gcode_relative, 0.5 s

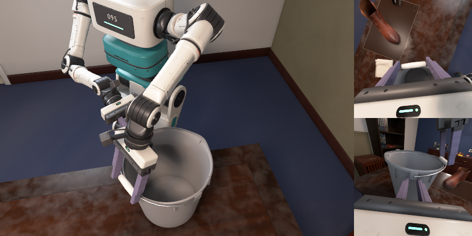R 411 335 226, 28 92 -28, 96 -29 0, 26. L 597 431 281, 32 -10 -94, -28 -96 0, 90. Camera 843 769 993, -56 -38 -74, -56 83 1

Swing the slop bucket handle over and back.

T1 G91 G1 X0.0 Y0.0 Z0.0 A0.0 B0.0 C0.0 S0.3
T2 G91 G1 X2.7 Y-0.4 Z-29.5 A1.0 B2.4 C-0.4 S81.5
